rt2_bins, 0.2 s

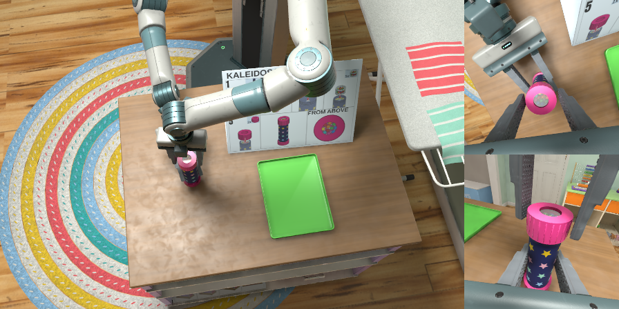R 648 364 74, 44 79 -42, 88 -48 0, 46. L 640 352 160, 0 0 -100, -62 78 0, 65. Base. Camera 929 808 1395, -29 -28 -92, -67 74 -1

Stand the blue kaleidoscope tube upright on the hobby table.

0 128 128 128 128 128 128 183 128 127 128 128 128 214 126 128 128 128
